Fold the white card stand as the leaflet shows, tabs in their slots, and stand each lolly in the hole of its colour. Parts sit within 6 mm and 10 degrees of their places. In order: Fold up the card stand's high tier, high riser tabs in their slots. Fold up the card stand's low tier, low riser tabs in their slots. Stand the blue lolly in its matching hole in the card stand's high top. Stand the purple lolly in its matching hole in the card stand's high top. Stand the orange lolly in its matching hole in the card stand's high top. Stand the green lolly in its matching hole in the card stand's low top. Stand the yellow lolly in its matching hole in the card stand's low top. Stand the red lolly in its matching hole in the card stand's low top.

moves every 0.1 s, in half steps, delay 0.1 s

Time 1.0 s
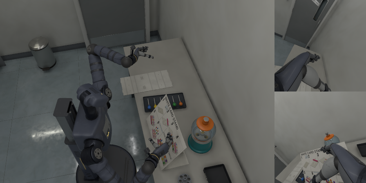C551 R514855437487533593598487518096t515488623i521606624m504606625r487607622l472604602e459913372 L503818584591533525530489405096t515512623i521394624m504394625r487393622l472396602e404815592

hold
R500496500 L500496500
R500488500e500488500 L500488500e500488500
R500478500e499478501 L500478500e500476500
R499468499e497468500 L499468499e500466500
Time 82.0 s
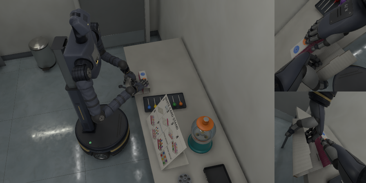C551 R480924583512597519546477586031t555604574i527644595m504655599r482646596l460622585e412880494 L459922603466594494408465483053t515493624i521426625m504424625r487428622l473425610e401886662

Ri497494507 L502500504504500484500t501478498i500505499m500502499
Rr501497503 L476498499504500478500t502470496i500509498m500505499
Ri497493507m509470524r500499502 L464494496505500474500t500496500i500496500m500499500r500494500l500495500
Ri497493507 L468488497507500469500i500493501
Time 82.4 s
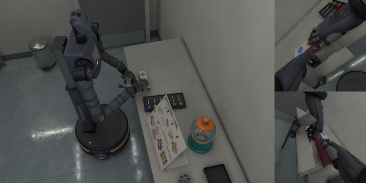C551 R480924583512597519546477586031t555604574i527644596m504655599r482645595l460622585e412880494 L458921603480598496404479482031t516475623i521431624m504427624r487428622l473425610e398886664

Ri497493507r500499502 L476486497508500465500t499512502
Ri497493508 L480484498506500462500t499507501
Rr501499503 L484484498506500464500t500504500e470488519
L486482499506500464500e476490516
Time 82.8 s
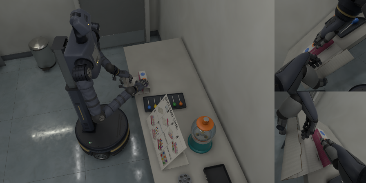C551 R480924583512597519546477586031t555604574i527644596m504655599r482645596l460622585e412880494 L453917603507600502402507482048t515486625i521423625m504423625r487422622l473421610e388883667

Ri497492508m510470524r501498503 L488484499506500464500t500498500e477490512
L488488499508500465500e477492510
Ri497492508r500498503 L488488499508500465500t500497500e481492506
Rr500498503 L488486499506500464500e485494506
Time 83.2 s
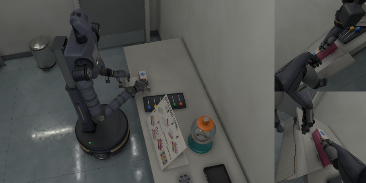C551 R480924584512597519546477586031t555604574i527644596m504655600r483646596l460622585e412880494 L451913602531595506407531482047t515485625i521423625m504423625r487422622l473421610e383881670

L488490499506500464500e489496505
Rr500499502 L488496499506500464500
Ri497492508 L488504501506500464500
Rr500498502 L484510500506500462500
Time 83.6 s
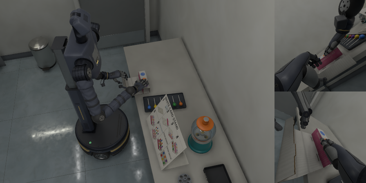C551 R480923584512597519546477586031t555604574i527644596m504655600r482646597l460622585e412880494 L449910602556582511419557485046t515484624i521423625m504423625r487422622l473421610e380880671

Rr500497503 L484514498508500463500
Rr500498502 L484516496508500465500
Ri496492508r500497503 L484522496506500464500
Rr500499501 L486528499506500464500
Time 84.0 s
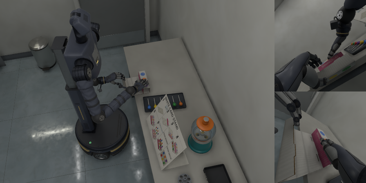C551 R480923584512597519546477586030t555604574i527643597m504654601r483645598l460622585e412880494 L445912601577563515438578489046t515484624i521423625m504423625r487422622l473421610e380881669

Ri496492508 L488532499506500464500
L488536499506500466500
Rr500499500 L490548499508498467500e500516442
Rr500499500 L494560499507498469500e506516426
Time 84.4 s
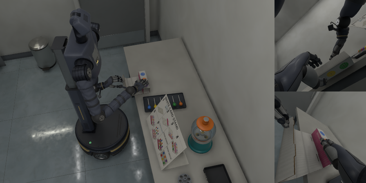C551 R480923584512597519546477586030t555604574i527643597m504654601r482645598l460622585e412880494 L441919600592535517466594493046t515484624i521423625m504423625r487422622l473421610e382884661

Rr500499500 L496558500505500476500
Rr500499499 L502546502504500484500
Rr500500498 L504528504503500492500e504504462
Rr500500497 L504512502e496500485
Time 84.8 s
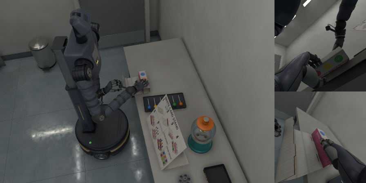C551 R480923584512597519546477586030t555604574i527643597m504654601r482645597l460622585e412880494 L440928600597518518482598496046t515484624i521423625m504423625r487422622l473421610e385887646

Rr500499499
Ri496493509m510470523r499500500
Rr500501501
hold
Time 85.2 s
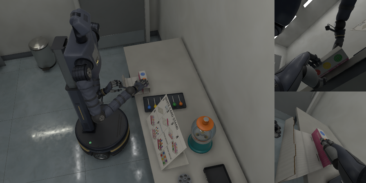C551 R480923584512597520546477586031t555604574i527644597m504655600r482645595l460622585e412880494 L441929600597517518483599497046t515484624i521423625m504423625r487422622l473421610e384887644

Rr500499502
Ri496493508 L502500502
hold
hold
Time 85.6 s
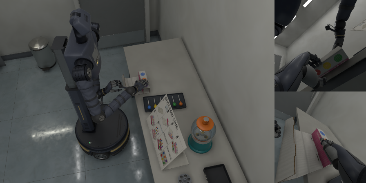C551 R480923584512597520546477586031t555604574i527644597m504655600r482646596l460622585e412880494 L440929600597517518483598497046t515484624i521423625m504423625r487422622l473421610e384887644

Ri497492508r501499502
Ri497493507
Ri497492508 L510502505t500493500i500506500m500506500r500506500l500505500
Ri497494506m510470523 L527500509500500496500t500497500i500501500m500501500
Ri497494506 L541498512501500494500t501489498i500505499m500502499r500506500l500506500
Ri497494505 L547492511t500496500i500505500m500504500r500505500l500502500
